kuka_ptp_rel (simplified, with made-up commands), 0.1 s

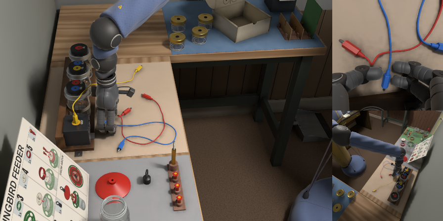R joints 82 29 -112 48 -65 11 55, 968 -414 3, 0 0 -100, 54 84 0, 18, tips 0 -21 159, 15 20 160, -15 20 160. Torso joints 835. Camera 1262 559 953, -34 -67 -66, -89 45 1

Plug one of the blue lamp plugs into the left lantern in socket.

GRIP(11.7)
SET_thumb({thumb_x 0.0, thumb_y 6.1, thumb_z 0.0})
SET_index({index_x 0.0, index_y -5.2, index_z -0.6})
SET_middle({middle_x 0.0, middle_y -4.8, middle_z -0.4})
